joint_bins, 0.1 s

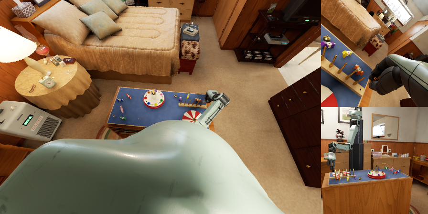R joints 23 24 75 21 -64 -44, 696 -184 887, 8 -10 -99, 96 26 5, 1, tips 20 47 148, 31 68 150, 8 66 149, -13 51 68. Torso joints 732. Base. Head 21 62. Camera 68 23 1696, 45 17 -88, 37 -93 0

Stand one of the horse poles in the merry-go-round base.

121 130 130 123 126 136 0 128 128 128 128 128 128 128 128 128 128 128 128 128 128 128 128 128 128
